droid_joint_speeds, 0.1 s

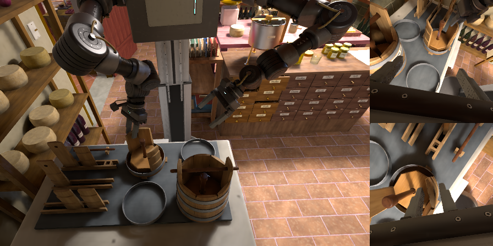R joints 84 6 -139 123 -73 -35 84, 364 -235 150, 22 -29 -93, -79 -62 1, 31. L joints 78 43 -117 121 -13 -10 -115, 416 75 255, 11 -76 -64, -99 -14 0, 110. Torso joints 937. Base. Camera 973 -92 774, -71 10 -70, 16 99 -1

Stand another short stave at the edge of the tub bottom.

[0.27, 0.39, 0.21, 0.21, 0.20, 0.20, -0.28, 0.71, 0.00, -0.01, 0.00, 0.00, 0.00, -0.01, 0.01, 0.00, 0.000, 0.000, 0.000, 0.00]
